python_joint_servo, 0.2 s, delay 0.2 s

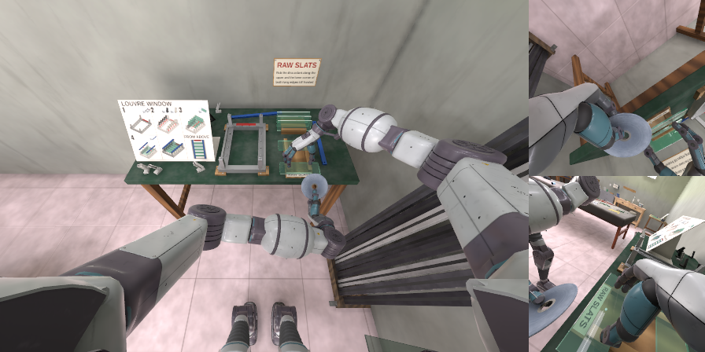R joints 74 36 -83 64 116 -72 -76, 685 -173 49, -20 0 -98, -11 99 2, 89, tips 24 1 153, 33 111 155, 10 111 152. L joints 49 1 -102 84 -28 -86 -78, 531 -236 4, 97 -8 23, -23 1 97, 0, tips 24 -49 152, 33 -67 155, 8 -66 155. Torso joints 556. Base. Head 0 54. Camera 113 2 727, 58 0 -81, 0 -100 0
right.servo_j([1.283, 0.625, -1.446, 1.121, 2.027, -1.257, -1.331])
right.gripper.move(0.089)
right.move_thumb(0.024, 0.001, 0.153)
right.move_index(0.033, 0.111, 0.155)
right.move_middle(0.010, 0.111, 0.152)
left.servo_j([0.849, 0.017, -1.788, 1.471, -0.481, -1.498, -1.364])
left.gripper.move(0.000)
left.move_thumb(0.024, -0.049, 0.152)
left.move_index(0.033, -0.067, 0.155)
left.move_middle(0.008, -0.066, 0.155)
torso.move(0.556)
base.move(0.000, 0.000, 0.000)
head.move(0.002, 0.951)

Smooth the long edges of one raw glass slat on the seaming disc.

right.servo_j([1.261, 0.607, -1.442, 1.070, 2.043, -1.266, -1.372])
right.gripper.move(0.086)
right.move_thumb(0.021, 0.006, 0.154)
right.move_index(0.033, 0.112, 0.155)
right.move_middle(0.009, 0.112, 0.154)
left.servo_j([0.830, 0.058, -1.759, 1.598, -0.364, -1.528, -1.465])
left.move_thumb(0.024, -0.075, 0.140)
left.move_index(0.031, -0.053, 0.150)
left.move_middle(0.007, -0.058, 0.151)
torso.move(0.554)
